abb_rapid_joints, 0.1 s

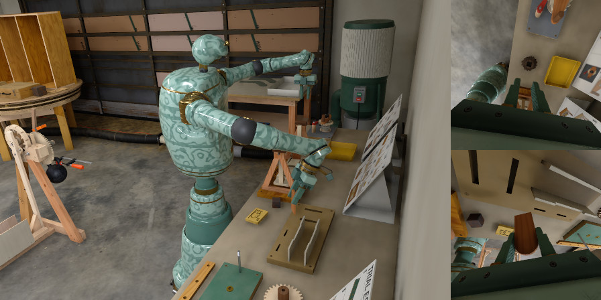R joints 96 47 -116 77 139 -112 48, 439 -376 140, -42 -12 -90, 27 -96 0, 40. L joints 95 60 -79 83 134 -127 -37, 500 410 306, 0 0 -100, 96 -28 0, 24. Torso joints 406. Base. Camera 437 -1552 872, -19 89 -41, 98 17 -7
T_ROB_R: MoveAbsJ [95.7,46.7,-115.8,76.8,138.9,-112.0,48.1], vmax, fine, tool0;
T_ROB_R: g_MoveTo 40.1;
T_ROB_L: MoveAbsJ [95.2,59.5,-79.1,83.4,134.1,-127.2,-37.5], vmax, fine, tool0;
T_ROB_L: g_MoveTo 23.8;
Set_torso [406.5];
Set_base [0.0,0.0,0.0];

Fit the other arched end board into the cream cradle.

T_ROB_R: MoveAbsJ [96.3,38.4,-114.6,78.0,139.2,-113.7,48.6], vmax, fine, tool0;
T_ROB_R: g_MoveTo 30.1;
Set_base [0.0,0.1,0.0];
